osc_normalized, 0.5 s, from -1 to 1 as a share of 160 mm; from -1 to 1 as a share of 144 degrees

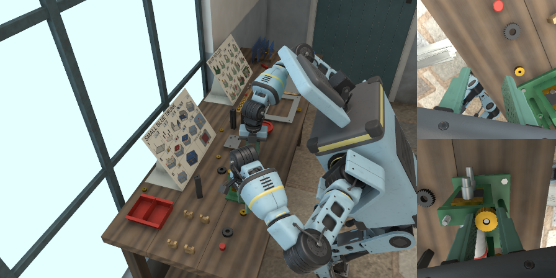R 442 72 152, 0 0 -100, -99 -16 0, 26. L 379 401 201, -1 0 -100, 72 -70 -1, 42. Base. Camera 159 1113 1083, 33 -71 -62, -93 -37 -7

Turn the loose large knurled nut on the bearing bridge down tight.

[0.000, 0.000, 0.000, 0.000, 0.000, -0.001, 0.26, 0.000, 0.000, 0.000, 0.000, 0.000, 0.000, 0.24, 0.000, 0.000, 0.000]
